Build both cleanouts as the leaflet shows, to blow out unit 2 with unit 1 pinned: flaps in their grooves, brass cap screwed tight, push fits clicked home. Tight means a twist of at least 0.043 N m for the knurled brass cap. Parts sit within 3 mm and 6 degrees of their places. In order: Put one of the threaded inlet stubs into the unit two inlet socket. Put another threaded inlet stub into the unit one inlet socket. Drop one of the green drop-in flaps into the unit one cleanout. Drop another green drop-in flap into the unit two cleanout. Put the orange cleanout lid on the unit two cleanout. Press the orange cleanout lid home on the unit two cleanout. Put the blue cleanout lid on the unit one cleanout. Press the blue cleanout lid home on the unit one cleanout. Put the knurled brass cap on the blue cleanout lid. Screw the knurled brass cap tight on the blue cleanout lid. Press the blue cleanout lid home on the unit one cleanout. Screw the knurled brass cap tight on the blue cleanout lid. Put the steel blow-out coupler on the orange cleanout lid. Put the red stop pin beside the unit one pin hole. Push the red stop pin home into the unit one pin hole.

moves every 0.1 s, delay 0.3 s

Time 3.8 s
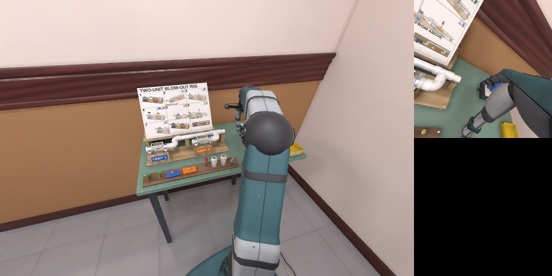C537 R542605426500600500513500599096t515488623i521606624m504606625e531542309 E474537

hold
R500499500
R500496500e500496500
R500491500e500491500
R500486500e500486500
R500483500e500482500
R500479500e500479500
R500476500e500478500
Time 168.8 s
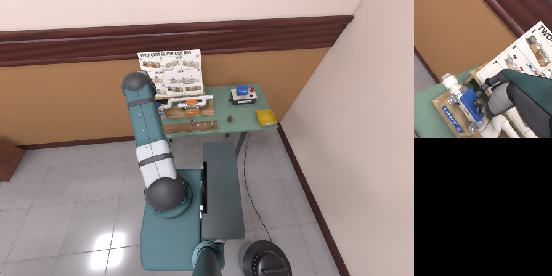C558 R406686440500600500466500594003t505533624i526558625m507544570e443580348 E410558

Rt510510498i494489496
Rt511506499i496494498
hold
Ri498494498
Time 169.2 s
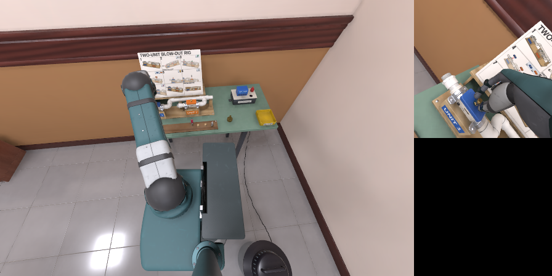C558 R406686440500600500466500594000t504538625i525552624m507544570e443580349 E410558

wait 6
Rt506509498i498492496
Rt501503499i501498498
Rt497498500i504503500
Rt498497500i504504500
Rt501495500i500506500
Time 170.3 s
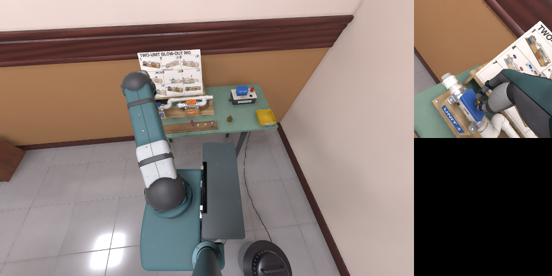C558 R406686440500600500466500594000t506537625i523553625m507544570e443580348 E410558

Rt505494500i495506500
Rt509495500i492505500
Rt501500500i499500500
Rt499501500i501500500m500500501
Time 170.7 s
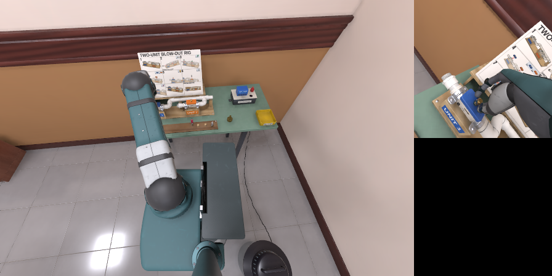C558 R406686440500600500466500594002t505534624i525557624m507544570e443580348 E410558

Rt503500500i497502501m500499504
Rt507499500i494503501
R501497499t506492500i494509501
R503487497500501501500i497508500
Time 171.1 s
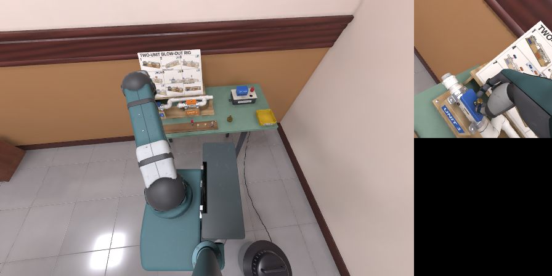C558 R406686440500600500466500594005t508532624i522560625m507544571e443580349 E410558

R509477492500503502500
R523475481500507503500
R537480470500511505500
R546487463500514507500
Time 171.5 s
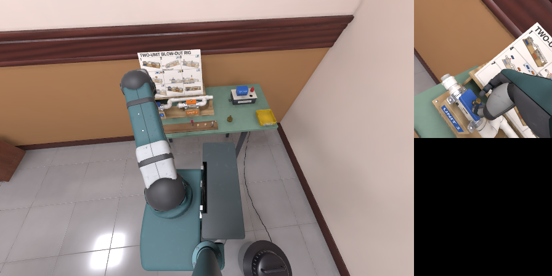C558 R407682439499600500467500595016t515525625i516569626m507543574e443578348 E410558

R549493460499516507500
R550498459499516507500
R550501459500517507500
R551503459500518508500
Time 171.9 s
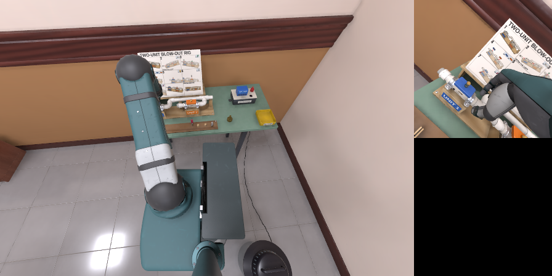C558 R421675427491600502483497599018t515524624i515570626m507543574e450562341 E410558

R551505459500518508500
R550506460500518507500
R550506459500519507500
R551505459501520508500
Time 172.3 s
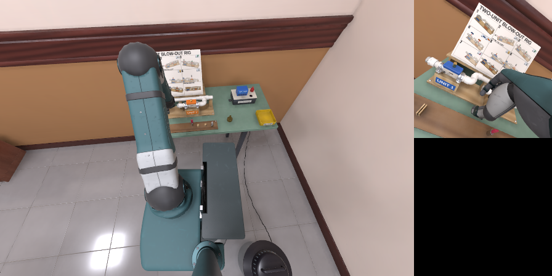C558 R441675410480598506508496600018t515524624i515570626m507543574e459551334 E410558

R551505458501521508500
R550505460502521507500
R547505462502520506500
R539505469501517505500
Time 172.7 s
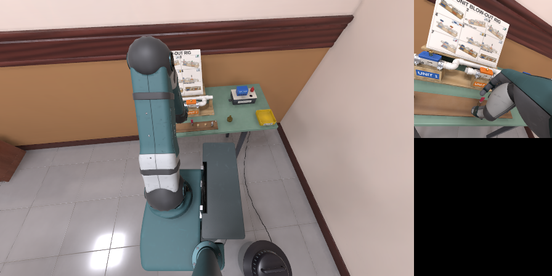C558 R459677396473595512532497595018t515524624i515570626m507543574e468546330 E410558

R529504477501513504500
R517502488501507502500
R507501495
hold
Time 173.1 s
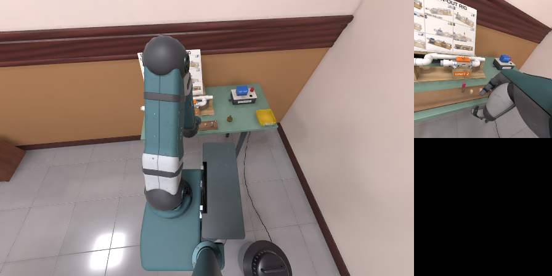C558 R478678380468592524559499581018t515524624i515570626m507543574e477545328 E410558

hold
hold
hold
B500500503
B500500512
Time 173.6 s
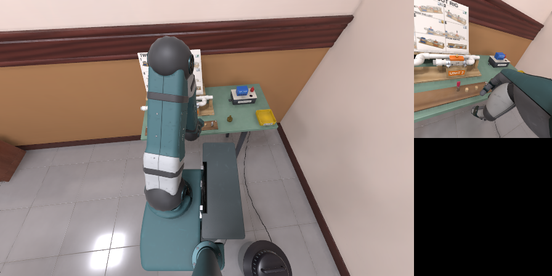C558 R480679378468591526562499578018t515524624i515570626m507543574e480545328 E410558

B500500525
B500500538
B500500549
R499500500 B500500559
B500500567
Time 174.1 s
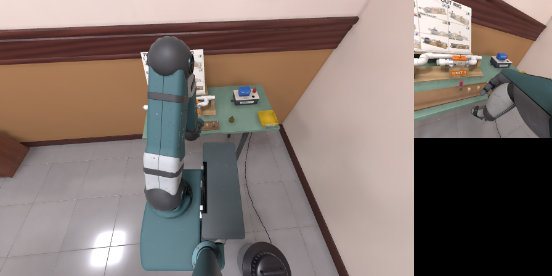C558 R480679378468591526562499578018t515524624i515570626m507543574e480545328 E410558

B500500573
B501500578
B501500580
B501500582
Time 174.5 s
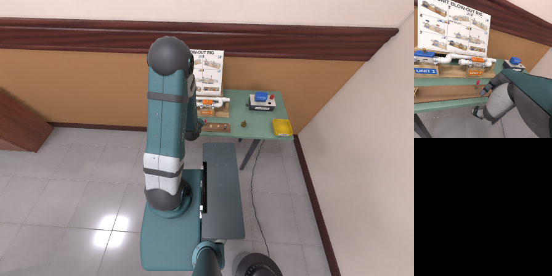C558 R480679378468591526562499579018t515524624i515570626m507543574e480545328 E410558

B500500579
B501500575
B501500569
B501500562
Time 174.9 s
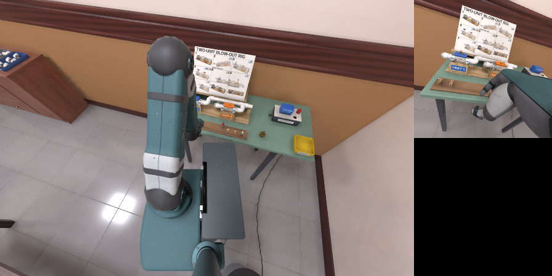C558 R480679378468591526562499579018t515524624i515570626m507543574e480545328 E410558

B501500553
B501500542
B500500530
R500500500 B500500518
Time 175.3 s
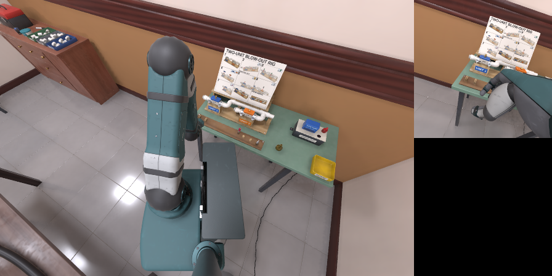C558 R480679378468591526562499578018t515524624i515570626m507543574e479545328 E410558

R501500500 B498500506
R501500500 B490500500
B476500498
B461500496
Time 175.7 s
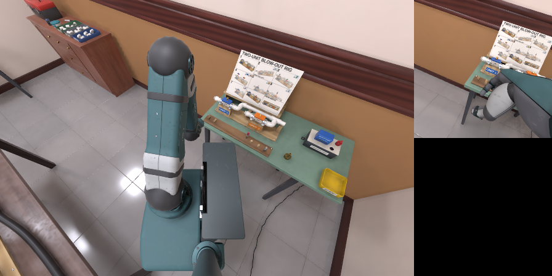C558 R480679378468591526562499578018t515524624i515570626m507543574e480545328 E410558

B449500494
B441500495
B438501496
B439501496
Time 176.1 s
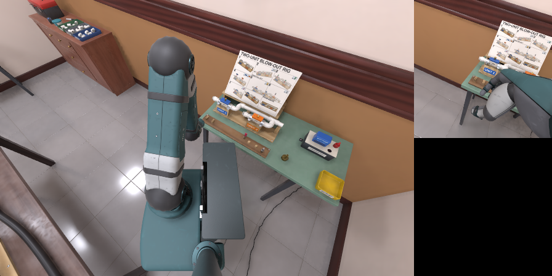C558 R481679378469591526562499578018t515524624i515570626m507543574e481545328 E410558

B444501497
R499500500500500500500 B451501499
B463501499
B478501500
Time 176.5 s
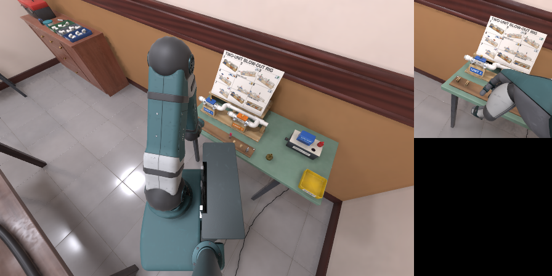C558 R480679378468591526562499578018t515524624i515570626m507543574e479545328 E410558

B492501498
B500501492
B502501480
B501501466
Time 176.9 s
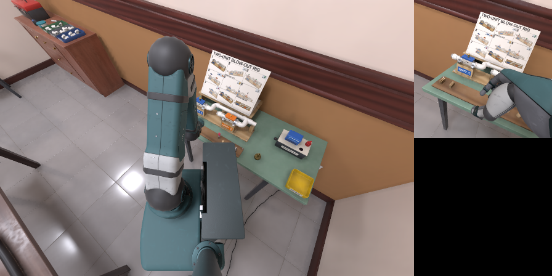C558 R480679378468591526562500578018t515524624i515570626m507543574e479545328 E410558

R502500500 B500501452
B500501441
B500501432
B500501426
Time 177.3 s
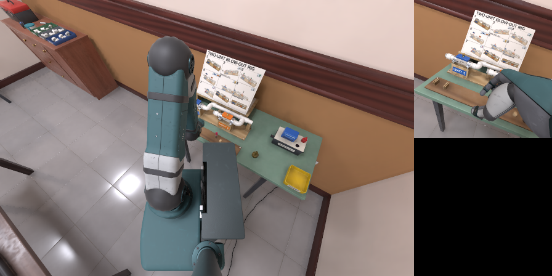C558 R481679378468591526562499578018t515524624i515570626m507543574e480545328 E410558

R501499500 B500501422
B500501422
B500501423
B500501427
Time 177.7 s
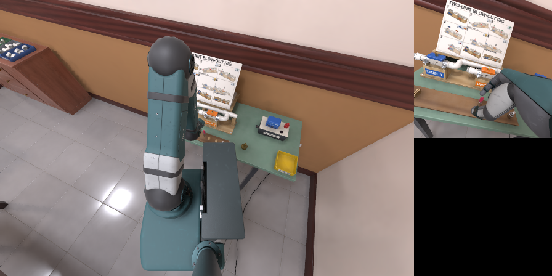C558 R481679378469591526562499578018t515524624i515570626m507543574e482545328 E410558

B500501433
B500501442
R500500500 B500501453
B500501466
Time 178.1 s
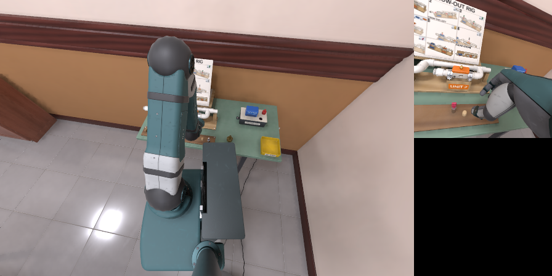C558 R481679378469591526562499578018t515524624i515570626m507543574e480545328 E410558

B500501479
R499500500
hold
hold
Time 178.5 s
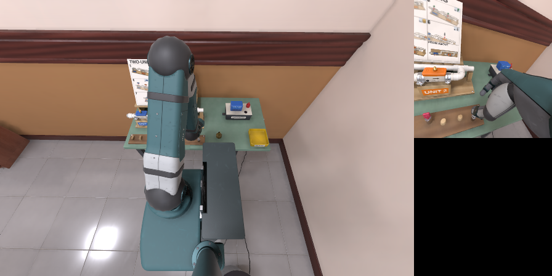C558 R481679378468591526562499578018t515524624i515570626m507543574e480545328 E410558

hold
hold
R504510497503505503500 B500500500
R508523494507510506500
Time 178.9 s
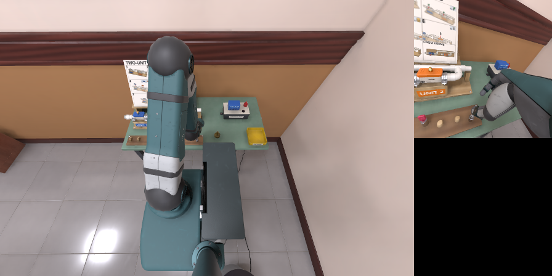C558 R481679378468591526562499578018t515524624i515570626m507543574e480545328 E410558

R512540492510515510500
R514551491512517512500
R512553490512515510500
R509547491509511508500
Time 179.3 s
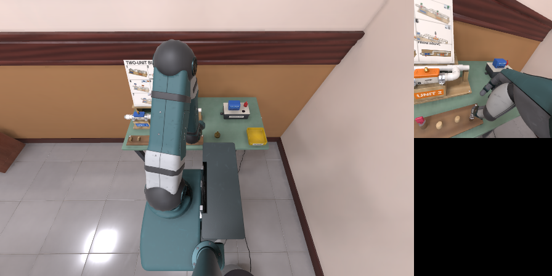C558 R482683377467589532567499574018t515524624i515570626m507543574e482550334 E410558

R507535494506507505500
R505524496504505503500
R503512498
hold
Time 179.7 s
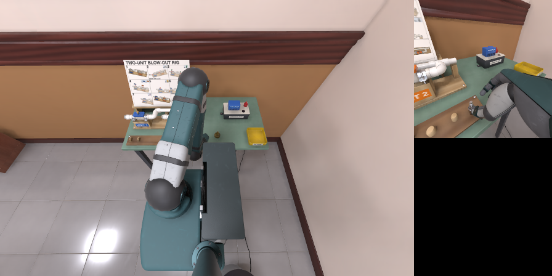C558 R486701374463578550580499560018t515524624i515570626m507543574e490579350 E410558

hold
hold
hold
R497503504500499500500
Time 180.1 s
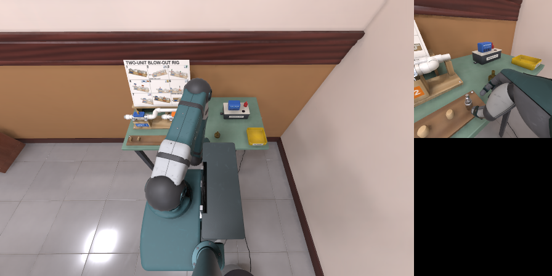C558 R488709374463574556584500555018t515524624i515570626m507543574e491589353 E410558

R495507509500498500500
R493511513500497500500
R491513514500497500500
R492513512500497500500
R494511509500498500500
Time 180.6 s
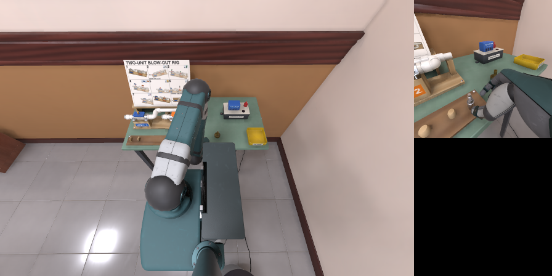C558 R486711376462574555583500556018t515524624i515570626m507543574e491589354 E410558

R497506505
hold
hold
hold
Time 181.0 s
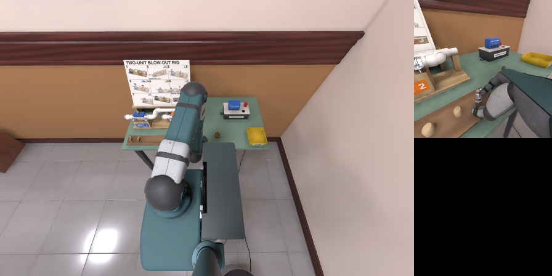C558 R483716381460574554580500559018t515524624i515570626m507543574e487594355 E410558

Rt500506500i500495500
hold
Rt500506500i500494500
Rt500505500i500494500
Rt500504500i500494500
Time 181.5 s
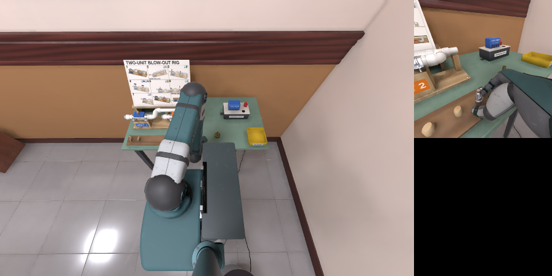C558 R483716381460574554580500559014t515526625i515568626m507543574e487594356 E410558

Rt500504500i501494500
Rt500503499i501495499
Rt501511496i502489496m500500498
Rt502518494i503482493m500500497
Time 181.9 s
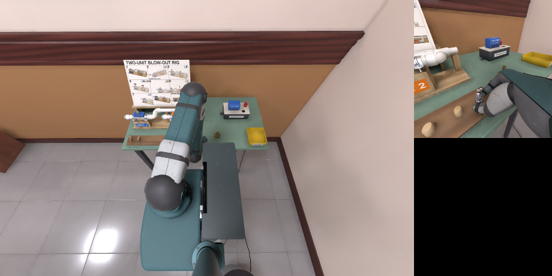C558 R483716381460574554580500559007t515531625i515562626m507543574e487594356 E410558

Rt502520493i503481493m500500497
Rt502520493i503481493m500500497
Rm500500497
Rm500500497
